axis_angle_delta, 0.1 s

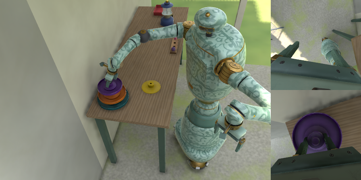R 682 -212 161, 28 -21 -94, -59 -81 1, 51. L 268 546 319, 0 0 -100, 29 -96 0, 110. Base. Camera 746 980 1246, -14 -69 -71, -95 30 -10

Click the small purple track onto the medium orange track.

right position: -0.2 0.3 -0.9; rotation: -0.22 0.96 0.20 0.1; gripper: 4.1
left position: 0.0 0.0 0.0
base: 0.0 0.0 0.0
